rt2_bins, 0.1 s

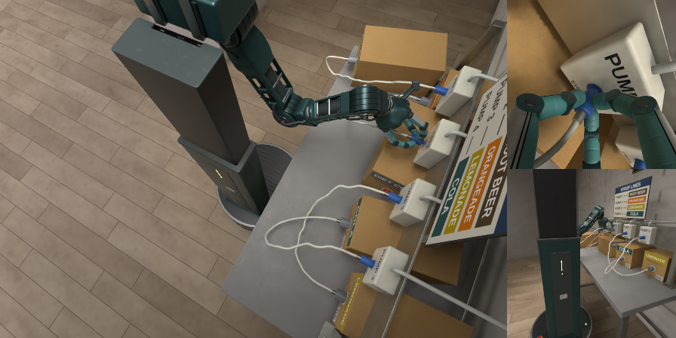R 157 -519 258, 1 -83 -56, -86 -29 41, 12, tips 0 -16 149, 7 4 147, -16 9 151. Base. Camera -337 -364 1028, 24 26 -94, 50 -86 -11

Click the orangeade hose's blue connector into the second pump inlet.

0 128 126 128 128 128 128 221 128 129 128 128 128 128 128 128 127 128 128 128
